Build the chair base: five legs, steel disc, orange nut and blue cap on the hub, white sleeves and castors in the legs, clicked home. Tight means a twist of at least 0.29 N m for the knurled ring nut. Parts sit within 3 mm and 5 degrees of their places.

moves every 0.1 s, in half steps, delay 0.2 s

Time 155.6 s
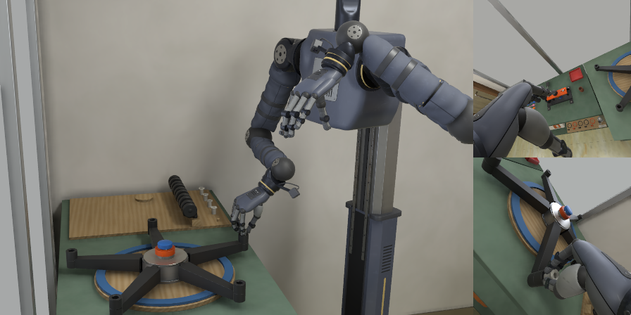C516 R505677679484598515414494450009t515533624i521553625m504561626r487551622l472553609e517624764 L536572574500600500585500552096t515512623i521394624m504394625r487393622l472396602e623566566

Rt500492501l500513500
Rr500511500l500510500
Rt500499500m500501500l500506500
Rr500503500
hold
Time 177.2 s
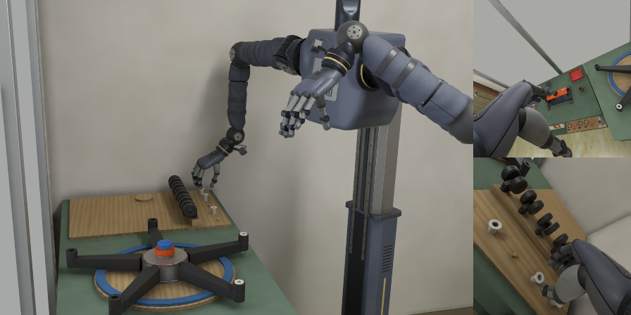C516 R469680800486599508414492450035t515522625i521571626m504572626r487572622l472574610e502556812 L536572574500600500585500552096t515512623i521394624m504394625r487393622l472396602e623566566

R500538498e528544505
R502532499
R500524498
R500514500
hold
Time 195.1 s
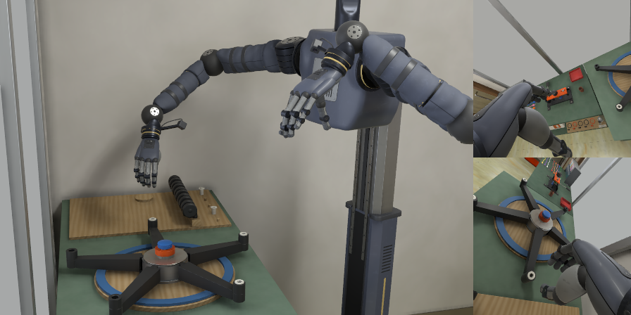C516 R431649714500600500500500400037t515521624i521573625m504573625r487573622l472575609e475561787 L536572574500600500585500552096t515512623i521394624m504394625r487393622l472396602e623566566

hold
hold
hold
R501498494500498500500
R501496482501494502500
R497494464501488504500
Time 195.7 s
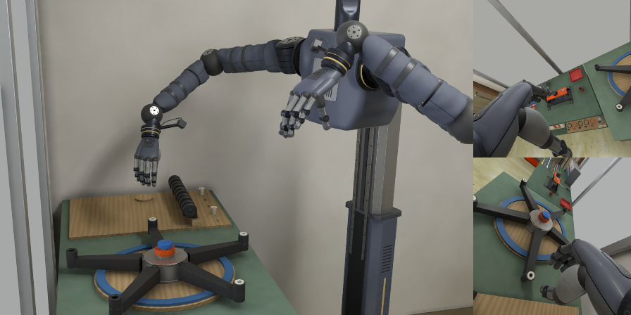C516 R431649714500600500500500400037t515521624i521573625m504573625r487573622l472575609e475561787 L536572574500600500585500552096t515512623i521394624m504394625r487393622l472396602e623566566

R497494448500482506500e485518471
R497490429500478506500e481528460
R499490415502474509500e477534447
R502486403501472511500e477538438
R506486394499472510500e482546433
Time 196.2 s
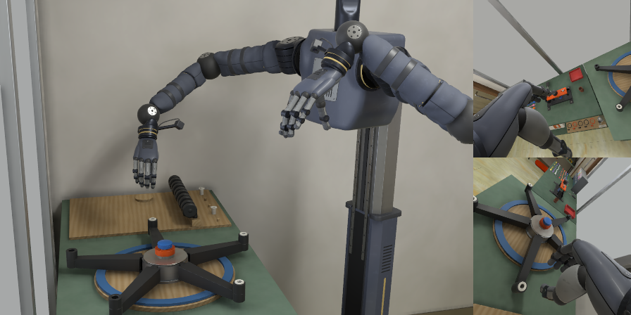C516 R430647705496600500511501401037t515521624i521573625m504573625r487573622l472575609e472565780 L536572574500600500585500552096t515512623i521394624m504394625r487393622l472396602e623566566

R510484389499472510500e488554427
R514486390499476510500e493556422
R517486393498480508500e500558419
R519488400497486505500e508562420
R523494411497490503500e516564420
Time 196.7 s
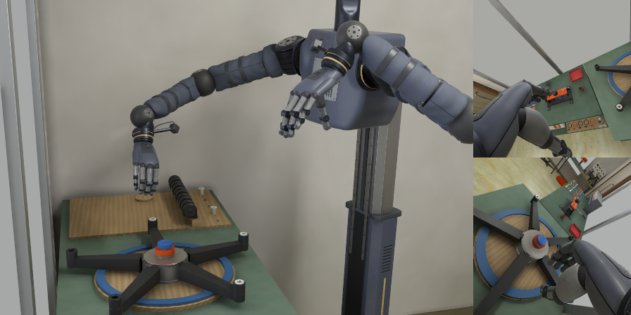C516 R432643677487599498536503407037t515521624i521573625m504573625r487573622l472575609e468577761 L536572574500600500585500552096t515512623i521394624m504394625r487393622l472396602e623565566

R524500423500494500500e526562422
R527504437501498496500e531560425
R528510447500502492500e536554433
R527516459502506490500e538548440
R528518470502506490500e538542448
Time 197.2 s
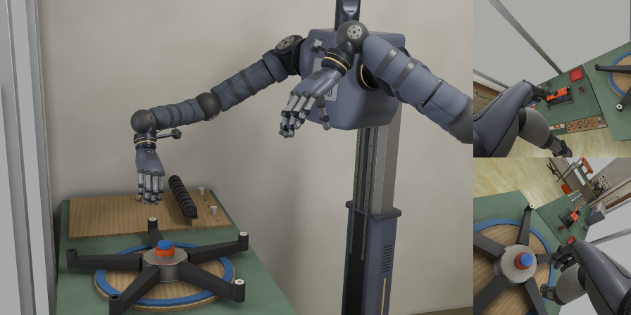C516 R439642651486599496546503411037t515521624i521573625m504573625r487573622l472575609e473594739 L536572574500600500585500552096t515512623i521394624m504394625r487393622l472396602e623566566

R528520478503506488500e536536456
R524518486503504488500e532528465
R521516491504504491500e523520473
R514512495e517512484
R507506498500502498500e510506492
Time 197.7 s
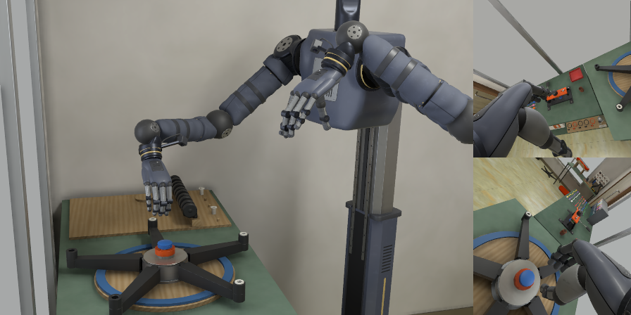C516 R446646644496600499541500409037t515521624i521573625m504573625r487573622l472575609e483605726 L536572574500600500585500552096t515512623i521394624m504394625r487393622l472396602e623566566

hold
hold
hold
R500518500t500493500i500507500m500507500r500507500l500507500
R500540500t500485500i500515500m500515500r500516500l500515500
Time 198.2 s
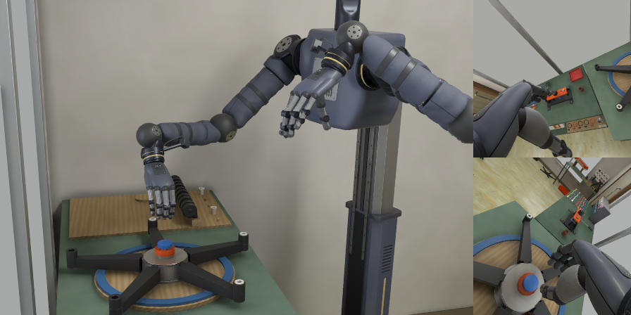C516 R449649643500600500540500408037t515521624i521573625m504573625r487573622l472575609e486607724 L536572574500600500585500552096t515512623i521394624m504394625r487393622l472396602e623565566

R502562500t500484500i500515500m500515500r500515500l500514500
R500568500l501508499
R500560500t500496500
R500542500t500499500
R500522500
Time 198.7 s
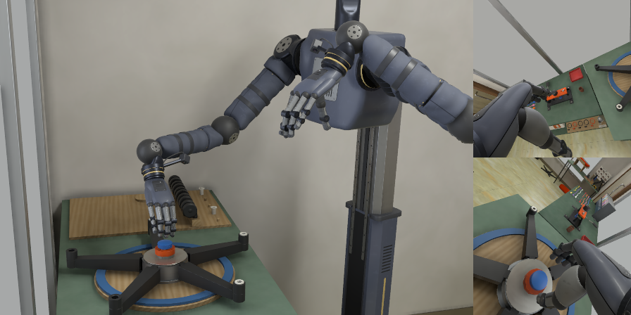C516 R449662643500600500540500408069t515505624i521589625m504588625r487589622l473590609e488608722 L536572574500600500585500552096t515512623i521394624m504394625r487393622l472396602e623565566

Rl499503499
R500500500
hold
R500502502
R500514502
R501530504500500498500
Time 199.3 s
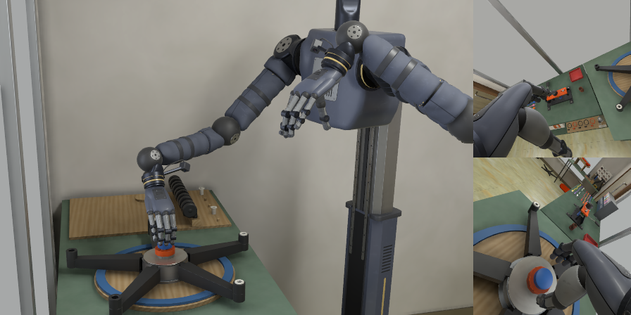C516 R449666643499600500540500408070t515504624i521589625m504589625r487589622l473590609e489608721 L536572574500600500585500552096t515512623i521394624m504394625r487393622l472396602e623565566

R501536502
R500534500
R498528500
R500520502
hold
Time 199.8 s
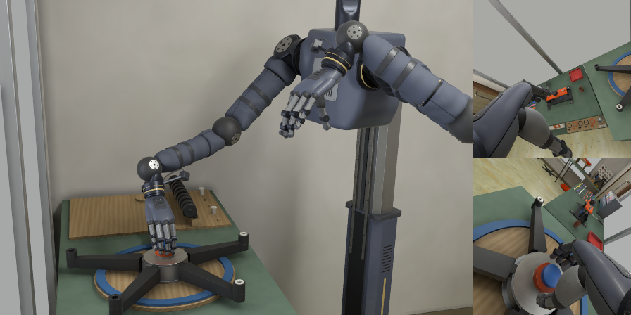C516 R449674643500600500540500408070t515504624i521589625m504589625r487589622l473590609e490608718 L536572574500600500585500552096t515512623i521394624m504394625r487393622l472396602e623565566

hold
R500500500
hold
Rt500504500i500496500m500496500r500496500l500497500
Rt500505500i500495500m500495500r500495500l500496500
